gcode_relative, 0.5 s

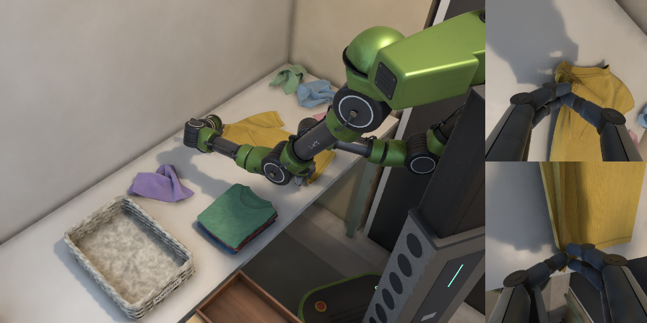R 360 182 868, 29 -33 -90, 57 -69 44, 0, tips 0 -6 142, 12 8 144, -12 8 144. L 638 417 868, 38 -29 -88, 57 -68 47, 0, tips 0 1 140, 12 -1 143, -12 -9 145. Base. Camera -593 748 2050, 66 -23 -72, -32 -95 1

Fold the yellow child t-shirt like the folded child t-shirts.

T1 G91 G1 X-7.3 Y8.8 Z-10.0 A-0.1 B0.3 C0.0 S0.0
T2 G91 G1 X-8.4 Y9.6 Z-10.6 A0.6 B-1.0 C0.5 S0.0
